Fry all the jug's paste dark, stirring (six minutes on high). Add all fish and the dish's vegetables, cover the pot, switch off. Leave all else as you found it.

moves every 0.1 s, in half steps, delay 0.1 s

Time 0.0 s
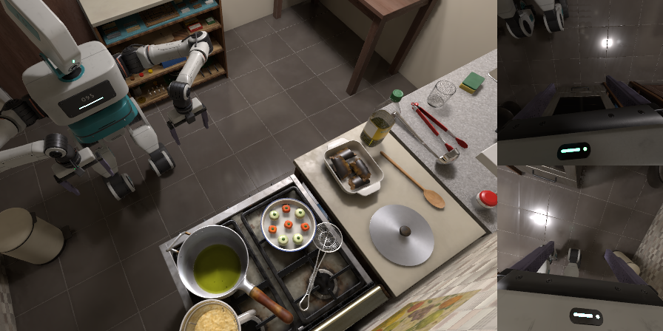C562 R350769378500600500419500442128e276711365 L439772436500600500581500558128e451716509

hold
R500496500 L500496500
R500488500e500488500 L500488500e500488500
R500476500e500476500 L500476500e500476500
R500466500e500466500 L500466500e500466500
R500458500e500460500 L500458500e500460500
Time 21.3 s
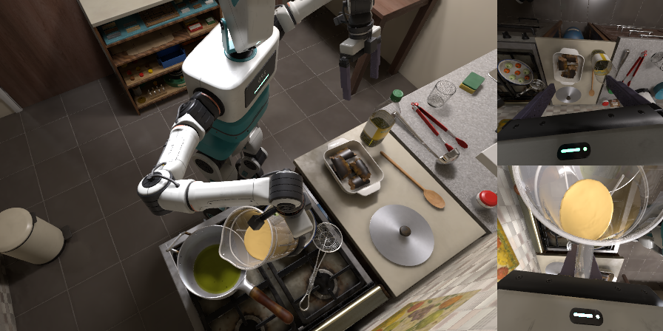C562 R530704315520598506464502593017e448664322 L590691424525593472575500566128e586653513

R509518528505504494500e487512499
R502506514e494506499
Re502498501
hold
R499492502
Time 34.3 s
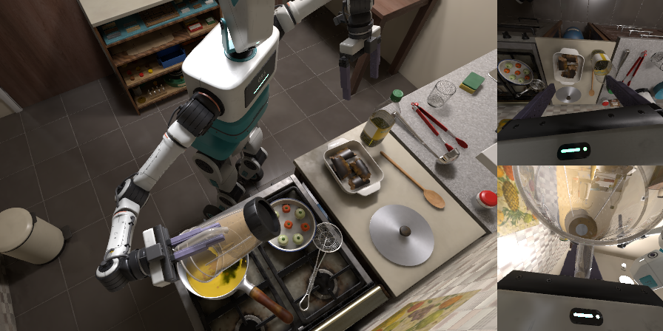C562 R483678302593486533467499594017e407723346 L590691424525593472575500566128e586653513

hold
hold
hold
hold
hold
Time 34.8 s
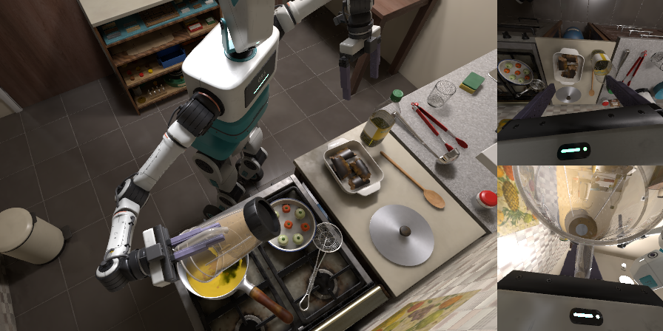C562 R483678302593486533467499594017e407723346 L590691424525593472575500566128e586653513

hold
hold
hold
hold
hold
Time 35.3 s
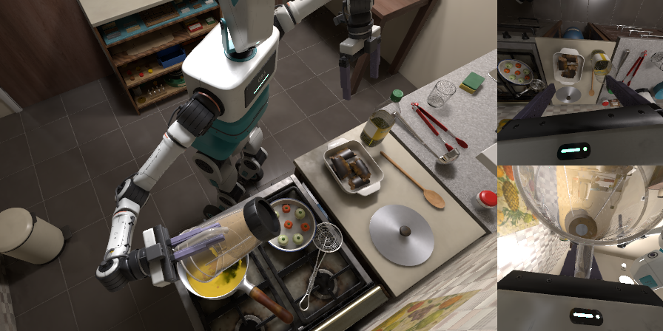C562 R483678302593486533467499594017e407723346 L590691424525593472575500566128e586653513

hold
hold
hold
hold
hold
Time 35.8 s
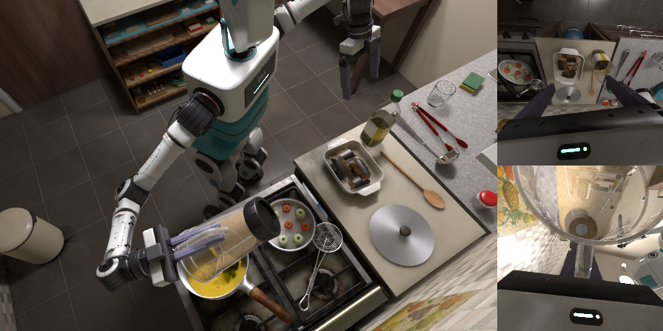C562 R483678302593486533467499594017e407723346 L590691424525593472575500566128e586653513

hold
hold
hold
R518500508498500508500
R537506515494500517500
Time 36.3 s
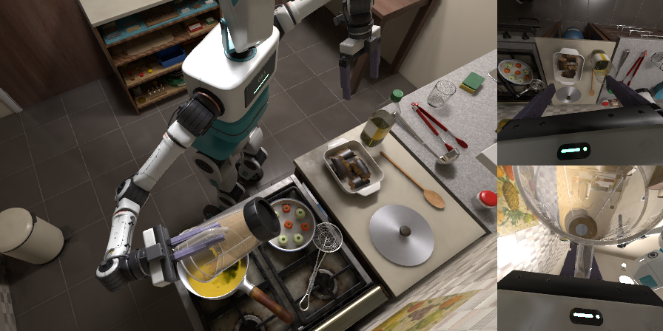C562 R483678303594486533467498594017e407723346 L590691424525593472575500566128e586653513

R554510521490500526500
R562514522488500532500
R563518525487500534500
R562524524489500533500
R561528521489500533500e512462475
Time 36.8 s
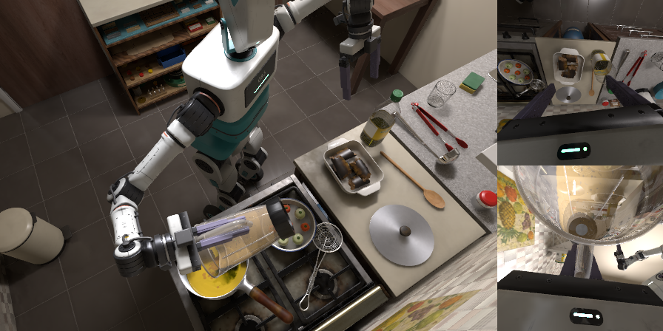C562 R497682308593515532467499595017e406714342 L590691424525593472575500566128e586653513

R559532520489500534500e518462471
R556532521487500534500
R553534520488500532500
R549534518489500533500
R547534517489500534500
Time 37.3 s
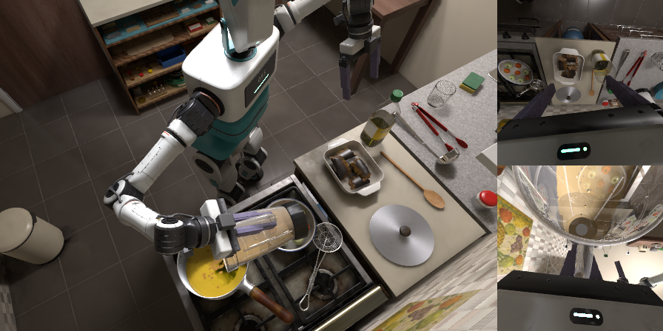C562 R515692314581551528468499595017e410702334 L590691424525593472575500566128e586653513

R543534517489500534500
R539534516487500534500
R535534514487500534500
R532532512489500534500
R528528511489500534500
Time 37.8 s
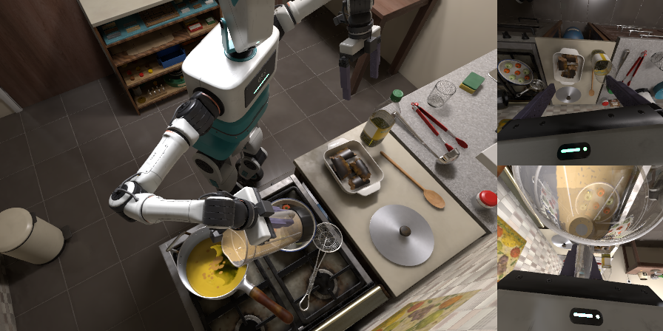C562 R526703318559578520468500595017e422687326 L590691424525593472575500566128e586653513

R525524507486500535500
R519520507486500535500
R514516504487500534500
R510500492485498528500e560446499
R507480475482494520500e554450503
